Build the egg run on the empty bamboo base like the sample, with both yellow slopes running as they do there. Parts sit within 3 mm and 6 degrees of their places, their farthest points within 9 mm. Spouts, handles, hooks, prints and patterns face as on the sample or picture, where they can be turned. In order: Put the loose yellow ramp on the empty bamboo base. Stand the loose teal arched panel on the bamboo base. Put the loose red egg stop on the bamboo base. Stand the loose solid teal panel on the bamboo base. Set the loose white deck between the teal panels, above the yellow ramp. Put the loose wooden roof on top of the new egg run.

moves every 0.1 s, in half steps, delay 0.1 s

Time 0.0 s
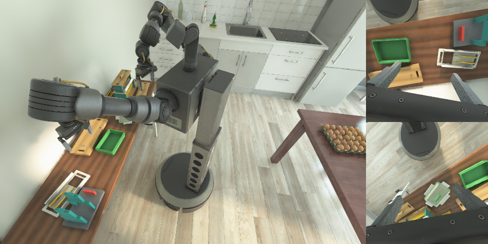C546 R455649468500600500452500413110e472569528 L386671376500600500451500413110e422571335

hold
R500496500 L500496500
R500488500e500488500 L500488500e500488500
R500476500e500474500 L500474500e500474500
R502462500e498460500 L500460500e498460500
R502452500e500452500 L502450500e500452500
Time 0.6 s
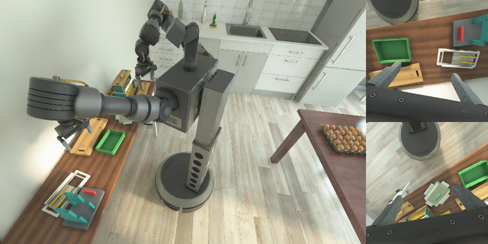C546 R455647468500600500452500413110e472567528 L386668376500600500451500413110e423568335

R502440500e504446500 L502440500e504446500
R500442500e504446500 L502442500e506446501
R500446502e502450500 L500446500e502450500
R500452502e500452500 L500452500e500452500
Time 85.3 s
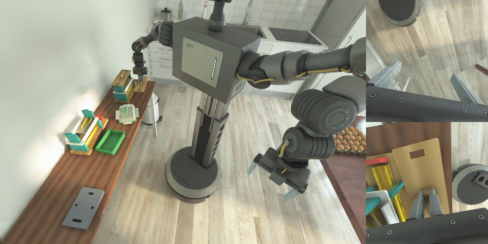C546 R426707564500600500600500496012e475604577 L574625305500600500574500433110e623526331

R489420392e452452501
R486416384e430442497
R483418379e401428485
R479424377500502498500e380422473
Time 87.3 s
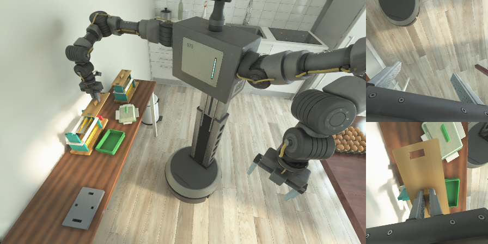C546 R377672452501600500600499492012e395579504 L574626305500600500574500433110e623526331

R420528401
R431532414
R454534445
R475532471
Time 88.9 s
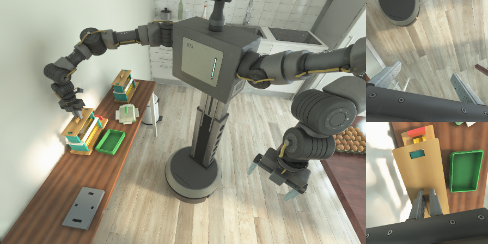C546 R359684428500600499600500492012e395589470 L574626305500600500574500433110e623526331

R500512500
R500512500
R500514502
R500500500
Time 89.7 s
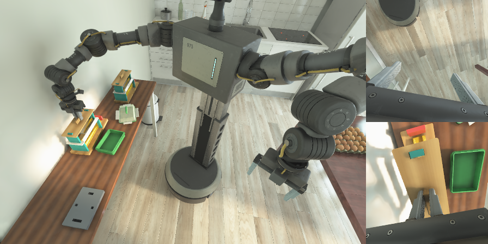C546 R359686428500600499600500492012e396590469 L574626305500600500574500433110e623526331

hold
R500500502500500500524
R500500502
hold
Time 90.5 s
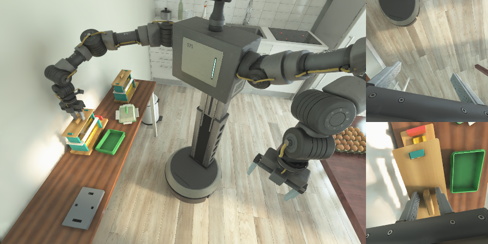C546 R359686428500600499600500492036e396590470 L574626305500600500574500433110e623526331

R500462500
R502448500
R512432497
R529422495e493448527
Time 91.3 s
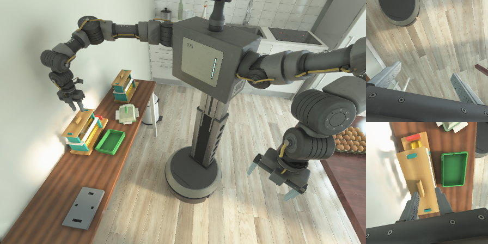C546 R366666427499600499600501492036e394576477 L574626305500600500574500433110e623526331

R530478497e501480508
Re502494502
hold
R500502500
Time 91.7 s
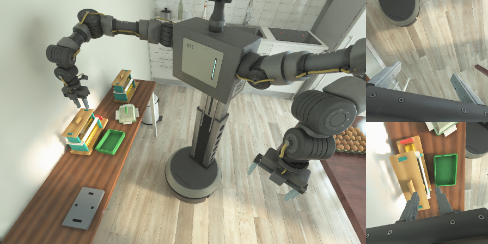C546 R374660426499600499600501492036e394571480 L575625305500600500574500433110e623526331

hold
hold
hold
hold
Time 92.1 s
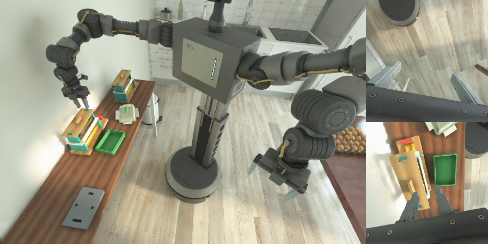C546 R374661426500600499600500492036e394571480 L574626305500600500574500433110e623526331

hold
hold
hold
hold
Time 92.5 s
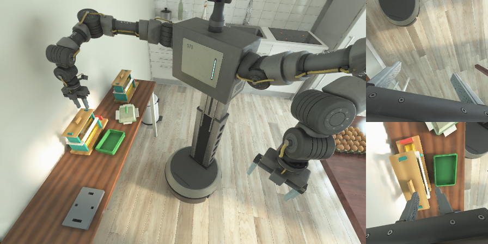C546 R374661426500600499600500492036e394571480 L574626305500600500574500433110e623526331

hold
hold
hold
hold
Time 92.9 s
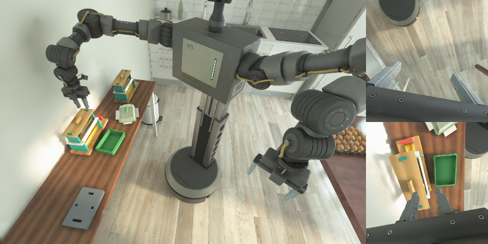C546 R374661426500600499600500492036e394571480 L574626305500600500574500433110e623526331

done
